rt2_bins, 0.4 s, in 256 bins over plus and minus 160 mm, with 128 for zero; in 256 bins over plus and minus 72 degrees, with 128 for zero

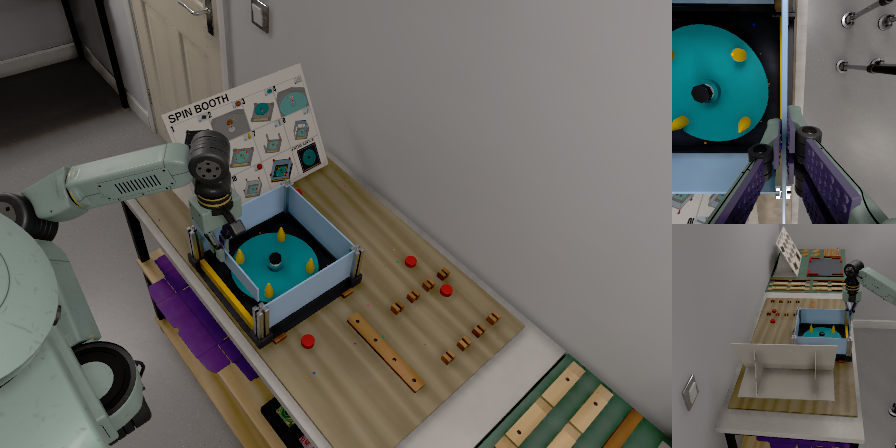R 546 166 191, 0 -1 -100, -100 0 0, 3. Base. Camera 240 -448 1023, 49 47 -74, 76 -64 9

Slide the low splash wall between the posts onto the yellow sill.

0 128 128 116 128 128 128 255 128 128 128
